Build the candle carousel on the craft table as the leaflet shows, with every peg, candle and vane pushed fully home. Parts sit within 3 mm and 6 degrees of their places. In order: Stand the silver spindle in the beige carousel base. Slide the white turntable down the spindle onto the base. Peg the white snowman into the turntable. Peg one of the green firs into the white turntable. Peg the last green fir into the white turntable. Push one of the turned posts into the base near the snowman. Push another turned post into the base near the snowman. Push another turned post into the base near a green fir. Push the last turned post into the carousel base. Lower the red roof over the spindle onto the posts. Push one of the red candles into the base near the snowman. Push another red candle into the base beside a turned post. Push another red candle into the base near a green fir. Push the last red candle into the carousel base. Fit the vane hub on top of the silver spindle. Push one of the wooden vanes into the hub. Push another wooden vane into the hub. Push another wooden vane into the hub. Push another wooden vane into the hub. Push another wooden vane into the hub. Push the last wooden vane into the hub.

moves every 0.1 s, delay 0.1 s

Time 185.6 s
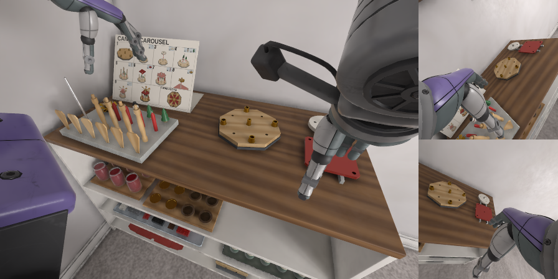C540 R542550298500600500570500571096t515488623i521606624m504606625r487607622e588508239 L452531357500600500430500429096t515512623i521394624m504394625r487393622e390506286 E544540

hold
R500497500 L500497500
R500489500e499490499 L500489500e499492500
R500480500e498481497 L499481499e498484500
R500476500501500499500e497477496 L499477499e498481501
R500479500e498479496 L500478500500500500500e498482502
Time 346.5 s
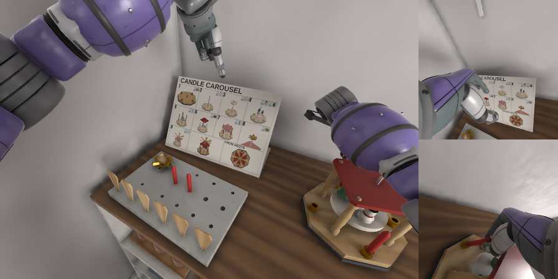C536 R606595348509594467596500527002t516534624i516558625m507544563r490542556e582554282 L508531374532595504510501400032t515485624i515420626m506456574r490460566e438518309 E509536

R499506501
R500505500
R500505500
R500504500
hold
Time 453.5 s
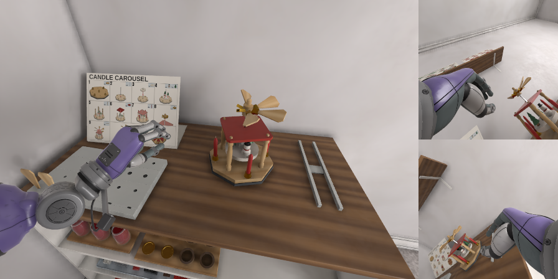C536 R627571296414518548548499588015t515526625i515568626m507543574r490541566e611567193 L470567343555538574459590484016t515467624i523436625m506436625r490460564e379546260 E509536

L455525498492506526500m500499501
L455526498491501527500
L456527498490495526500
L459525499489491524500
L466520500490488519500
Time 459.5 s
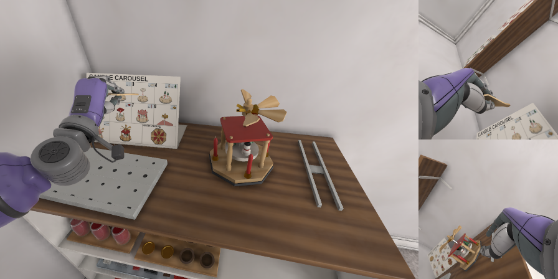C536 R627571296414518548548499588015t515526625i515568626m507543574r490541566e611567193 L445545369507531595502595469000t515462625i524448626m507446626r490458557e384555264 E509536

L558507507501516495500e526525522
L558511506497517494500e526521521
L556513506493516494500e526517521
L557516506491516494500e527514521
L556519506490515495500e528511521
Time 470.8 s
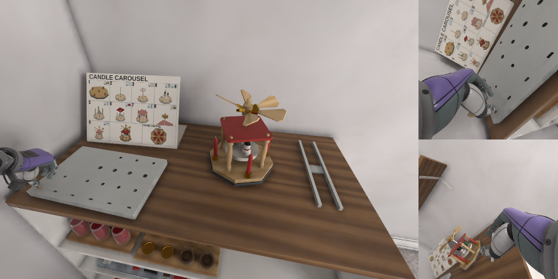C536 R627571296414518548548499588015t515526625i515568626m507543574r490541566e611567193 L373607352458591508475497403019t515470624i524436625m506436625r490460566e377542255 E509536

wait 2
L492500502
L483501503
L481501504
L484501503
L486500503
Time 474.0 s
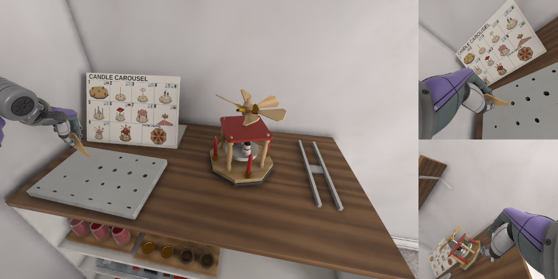C536 R627571296414518548548499588015t515526625i515568626m507543574r490541566e611567193 L403580367489599509508510401000t515462624i524447625m506446625r490458558e386553270 E509536

L559485507527498487500
L561486506531502486500
L560487506532507486500
L560488505531513486500
L559490504530518487500
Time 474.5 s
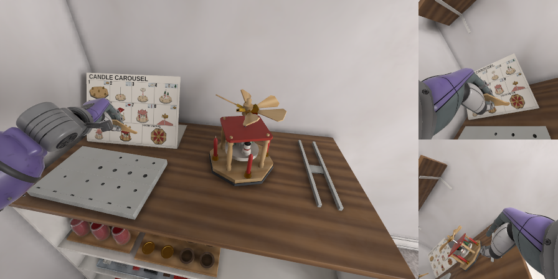C536 R627571296414518548548499588015t515526625i515568626m507543574r490541566e611567193 L437571373513582555518553417000t515462624i524447625m506446625r490458557e391567268 E509536

L559491504526521488500
L559492504522522490500
L562491503518521493500
L562491502512517496500
L563491501506510498500
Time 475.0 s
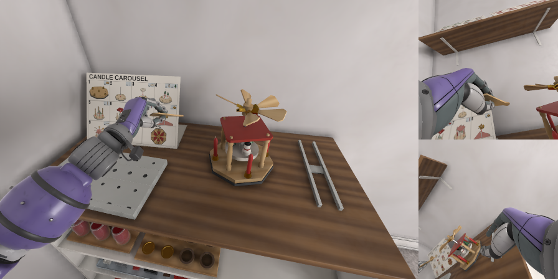C536 R627571296414518548548499588015t515526625i515568626m507543574r490541566e612567193 L474563375554545572505583444000t515462624i524447625m506446625r490458557e410586270 E509536

L562492500502503499500e542513520
L557495499
L546498501
L531501503
L519502504
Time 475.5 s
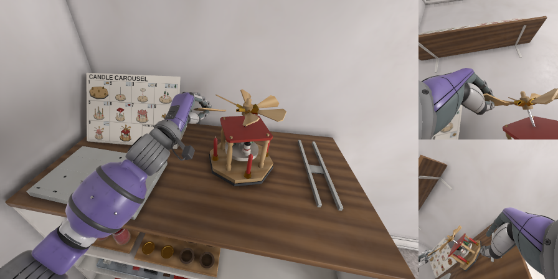C536 R627571296414518548548499588015t515526625i515568626m507543574r490541566e611567193 L501560374558542570503584447000t515462624i524447625m506446625r490458557e427591277 E509536

L512503504
L507502503
L504501502
hold
hold
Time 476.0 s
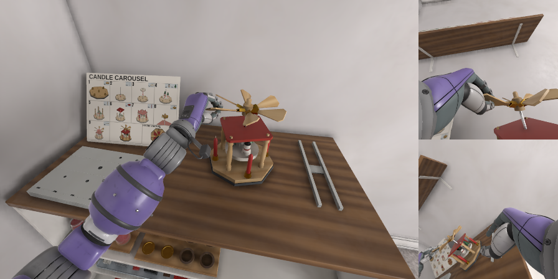C536 R627571296414518548548499588015t515526625i515568626m507543574r490541566e611567193 L508561376558542570503584447000t515462624i524447625m506446625r490458557e434592279 E509536

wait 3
L500501501500499499500
L501501501500498499500
L504501502
L505501502
L504501502
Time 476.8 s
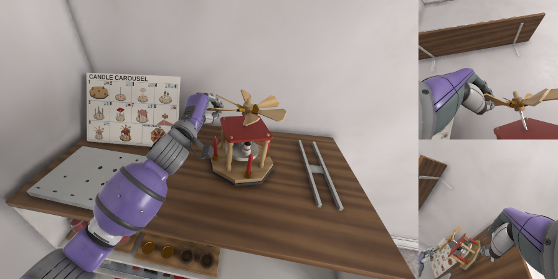C536 R627571296414518548548499588015t515526625i515568626m507543574r490541566e611567193 L508561377557541571505584447000t515462624i524447625m506446625r490458557e437593278 E509536

L503501501
L502500501t500495498i500503499m500504498
L503501501
L504501502
L505502503
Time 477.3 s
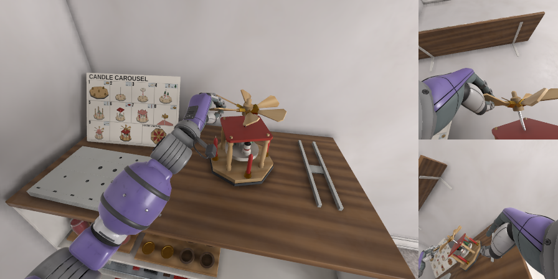C536 R627571296414518548548499588015t515526625i515568626m507543574r490541566e611567193 L510562377557541571505584447000t515462624i524447625m507446625r490458557e439593279 E509536

L505501503
L505502502
L505502502
L505501502
L504501502
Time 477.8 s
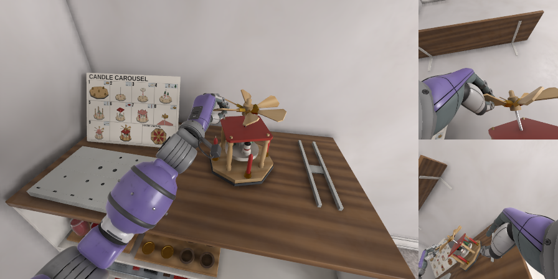C536 R627571296414518548548499588015t515526625i515568626m507543574r490541566e611567193 L513563379557541571505584447000t515462624i524447625m507447625r490458557e442593279 E509536

hold
hold
hold
L501500501500501500500
L503500503499503500500
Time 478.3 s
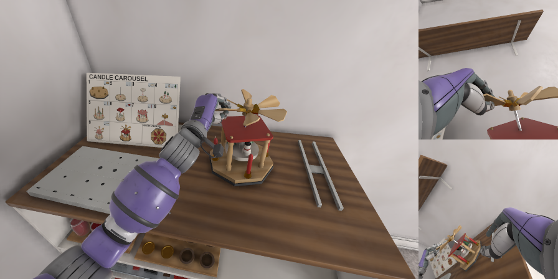C536 R627571296414518548548499588015t515526625i515568626m507543574r490541566e611567193 L514563379557541571505584447000t515462624i524447625m507447625r490458557e443593280 E509536

L503500503499503500500
L501500501499502500500
hold
hold
hold
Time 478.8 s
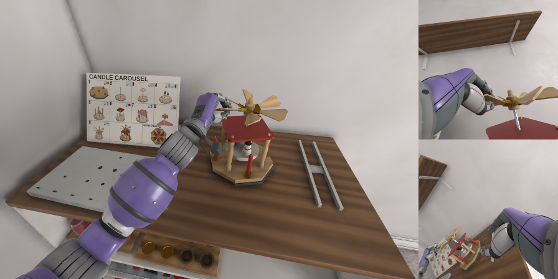C536 R627571296414518548548499588015t515526625i515568626m507543574r490541566e611567193 L515563380560542568503584445000t515462624i524447625m507447625r490458557e441591282 E509536

hold
L498500504500505500500
L497500508500511500500
L495500513500516500500
L494501516500518500500
L494500515500516499500
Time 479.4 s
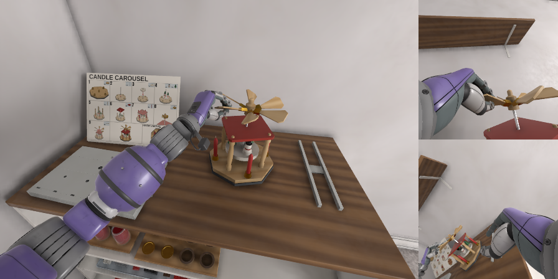C536 R627571296414518548548499588015t515526625i515568626m507543574r490541566e612567193 L514563383570542557494584446000t515462624i524447625m507447625r490458557e433584288 E509536

L495500511500512500500
L497500505499506500500
Lt501494499i499503499m499503499
L500500500
hold
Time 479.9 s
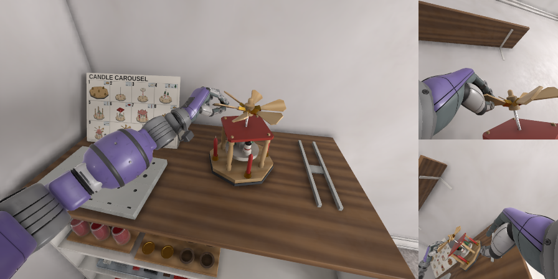C536 R627571296414518548548499588015t515526625i515568626m507543574r490541566e611567193 L513563387578542546487584447001t515462624i524447625m506447625r490458557e425570295 E509536

hold
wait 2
Lt501495498i499503499m500502498
Lt500498500i500501500m500501500
L500500500499500500500t500501500i500499500m500499500
Lt500501500i500499500m500499500
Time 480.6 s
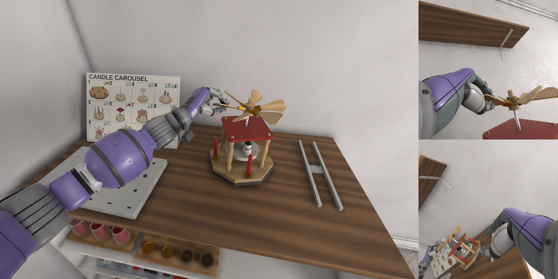C536 R627571296414518548548499588015t515526625i515568626m507543574r490541566e611567193 L513563387578542546487584447002t515463624i524446625m506446625r490458557e425570295 E509536

Lt500502500i500498500m500498500
Lt500503500i500497500m500497500
Lt500506500i500493500m500493500r500501501
Lt500511500i500488500m500488500r500501505
Lt500508500r500501505
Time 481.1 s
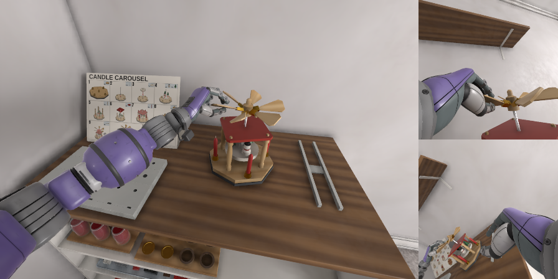C536 R627571296414518548548499588015t515526625i515568626m507543574r490541566e611567193 L513563387578542546487583446013t515468624i524441625m506440625r490458558e425569296 E509536

Lt500505500r500501506
Lr500501504
hold
hold
Lr500500501
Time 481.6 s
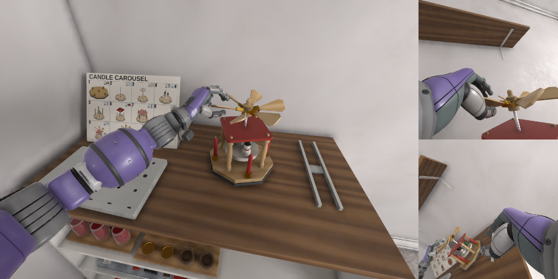C536 R627571296414518548548499588015t515526625i515568626m507543574r490541566e611567193 L513563387578542546487583446028t515474624i524432625m506432625r490460565e425569296 E509536

hold
L499498497
L496493491
L492488484
L490484477
L487479471
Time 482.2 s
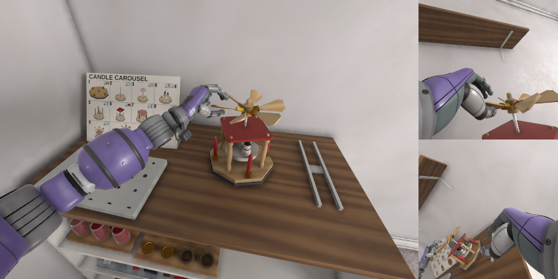C536 R627571296414518548548499588015t515526625i515568626m507543574r490541566e611567193 L510560382578542546487583446028t515475624i524432625m506432625r490460566e419570292 E509536

L483473463
L481469458
L481470458
L484474464e471486483
L488480473
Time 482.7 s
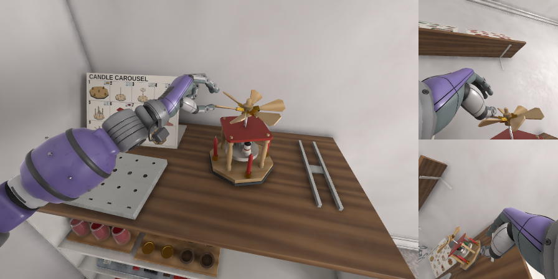C536 R627571296414518548548499588015t515526625i515568626m507543574r490541566e612567193 L502546364578542546487583446028t515475624i524432625m506432625r490460566e405567284 E509536

L492488483
L497496493
hold
hold
hold
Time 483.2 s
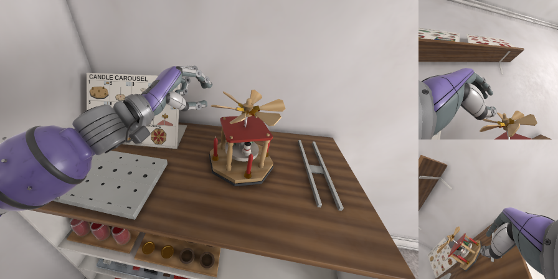C536 R627571296414518548548499588015t515526625i515568626m507543574r490541566e611567193 L498541355578542546487583446028t515475624i524432625m506432625r490460566e398564281 E509536

hold
hold
hold
hold
hold
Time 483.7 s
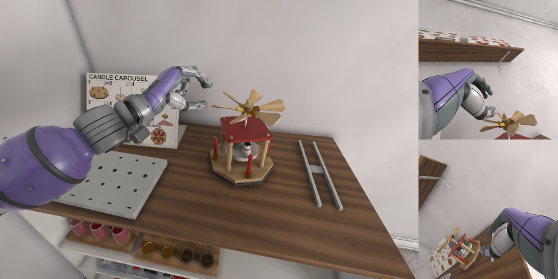C536 R627571296414518548548499588015t515526625i515568626m507543574r490541566e611567193 L498541356578542546487583446028t515475624i524432625m506432625r490460566e398564281 E509536

hold
hold
hold
hold
hold
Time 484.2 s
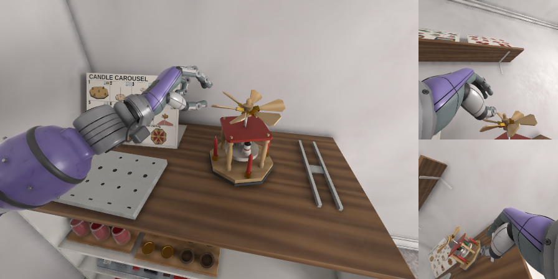C536 R627571296414518548548499588015t515526625i515568626m507543574r490541566e611567193 L498541356578542546487583446028t515475624i524432625m506432625r490460566e399564281 E509536

done
